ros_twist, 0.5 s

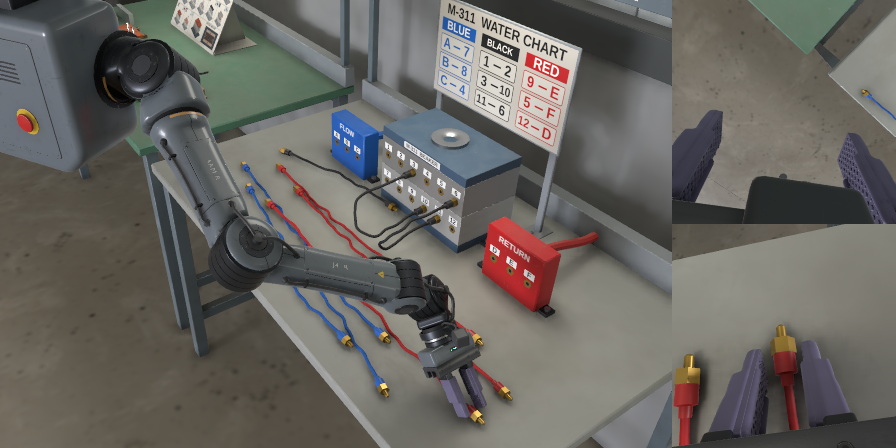R 25 -843 799, -36 -60 -71, -86 51 0, 29. L 535 396 1315, 0 0 -100, 0 -100 0, 94. Base. Camera -764 -975 1771, 72 36 -59, 44 -90 -1

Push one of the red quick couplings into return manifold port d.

right_twist: {linear: {x: 0.002, y: 0.000, z: 0.010}, angular: {x: 0.00, y: 0.00, z: 0.00}}
right_gripper: {position: 0.000}
left_twist: {linear: {x: 0.000, y: 0.000, z: 0.000}, angular: {x: 0.00, y: 0.00, z: 0.00}}
left_gripper: {position: 0.094}
cmd_vel: {linear: {x: 0.000, y: 0.000}, angular: {z: 0.000}}
